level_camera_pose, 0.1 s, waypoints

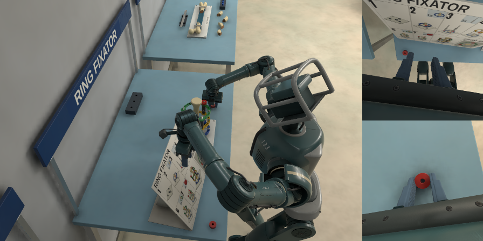R 151 1227 1404, 9 94 34, 97 0 -26, 28. L -5 944 767, -1 100 0, 33 1 94, 36. Base. Camera 1245, -2 69 72, 100 3 0
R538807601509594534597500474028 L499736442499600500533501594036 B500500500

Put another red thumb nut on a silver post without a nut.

R535790599506595532599499485000
